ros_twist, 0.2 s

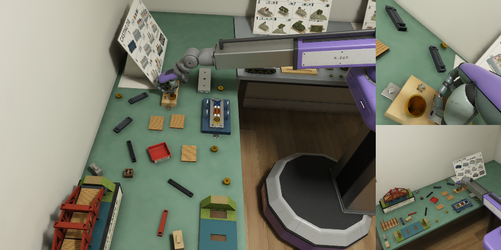R 886 -114 23, 0 0 -100, 99 -10 0, 0, tips 18 38 103, 19 61 104, 7 34 79, -9 30 72, -18 31 64. Base. Camera 746 916 975, 2 -66 -75, -100 -6 2

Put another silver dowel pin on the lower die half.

twist: {linear: {x: 0.002, y: -0.003, z: 0.033}, angular: {x: 0.00, y: 0.00, z: 0.00}}
gripper: {position: 0.000}
thumb: {thumb_x: 0.000, thumb_y: 0.000, thumb_z: 0.000}
index: {index_x: 0.000, index_y: 0.000, index_z: 0.000}
middle: {middle_x: 0.000, middle_y: 0.000, middle_z: 0.000}
ring: {ring_x: 0.000, ring_y: 0.000, ring_z: 0.000}
little: {little_x: 0.000, little_y: 0.000, little_z: 0.000}
cmd_vel: {linear: {x: 0.000, y: 0.000}, angular: {z: 0.00}}
